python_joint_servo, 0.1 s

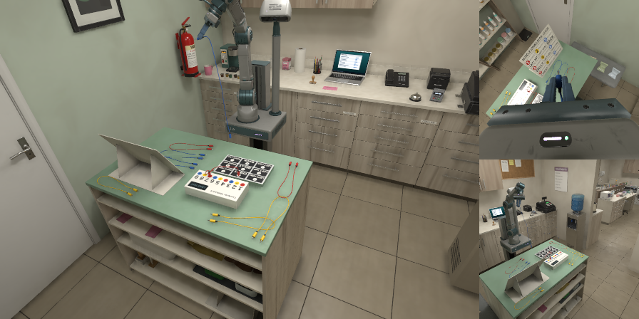R joints -19 -6 -7 59 -37 103 -132, 400 -67 690, 39 -51 -77, -79 -61 0, 11. Torso joints 570. Base. Camera 1626 830 996, -70 -41 -58, -47 88 -6
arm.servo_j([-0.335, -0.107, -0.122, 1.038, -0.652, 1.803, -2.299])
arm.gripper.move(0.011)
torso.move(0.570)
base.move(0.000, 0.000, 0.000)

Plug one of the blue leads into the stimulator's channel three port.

arm.gripper.move(0.000)
